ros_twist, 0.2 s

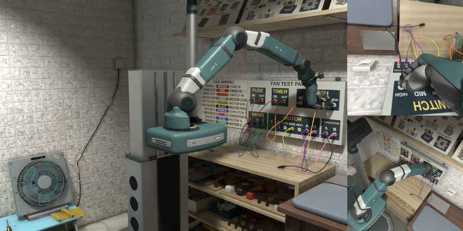R 351 658 304, 54 75 -38, -40 -17 -90, 1, tips 15 36 123, 16 59 126, 7 45 63. Base. Camera 963 -830 457, -75 65 -14, 66 75 -1

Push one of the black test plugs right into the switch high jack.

twist: {linear: {x: 0.000, y: 0.000, z: 0.000}, angular: {x: 0.00, y: 0.00, z: 0.00}}
gripper: {position: 0.000}
thumb: {thumb_x: 0.000, thumb_y: 0.000, thumb_z: 0.000}
index: {index_x: 0.000, index_y: 0.000, index_z: 0.000}
middle: {middle_x: 0.000, middle_y: 0.000, middle_z: 0.000}
cmd_vel: {linear: {x: 0.000, y: 0.000}, angular: {z: 0.00}}
